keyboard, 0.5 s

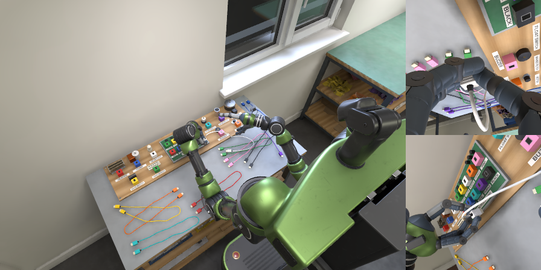R 121 971 813, -70 62 36, 63 77 -10, 126, tips 0 -75 145, 12 74 146, -12 74 146. L -18 1059 783, 39 90 20, -9 -18 98, 0, tips 0 8 144, 12 2 143, -12 -17 148. Base. Camera 1995, -1 79 61, 100 2 0

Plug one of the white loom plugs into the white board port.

L> a23 f2 w16
